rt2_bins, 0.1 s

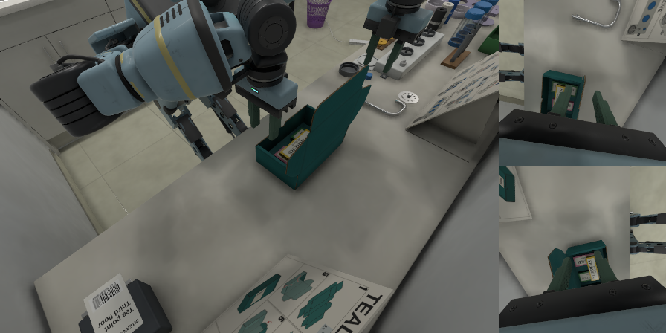R 522 -171 230, -1 -1 -100, -100 0 1, 43. L 590 160 252, -1 1 -100, 100 1 -1, 40. Base. Camera 773 -435 595, -45 38 -81, 70 71 -5

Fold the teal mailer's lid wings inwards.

0 144 126 134 128 128 128 156 129 128 128 128 128 129 163 128 128 128
